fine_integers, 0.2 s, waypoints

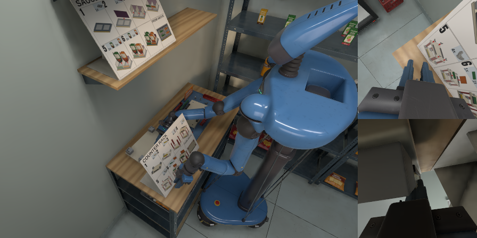R 584 258 875, 3 88 -47, -100 4 0, 3. L 297 463 955, 28 32 -91, 70 -71 -4, 20. Base. Camera 52 889 1984, 35 -59 -73, -85 -52 2
58383,25848,87501,-15253,15834,9168,347,29695,46265,95534,-26776,-10842,-5727,2013,0,0,0

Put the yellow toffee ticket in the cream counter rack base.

58383,25848,87501,-15175,15898,9139,1095,29708,46242,95525,-26726,-10689,-5820,2013,-6,10,2
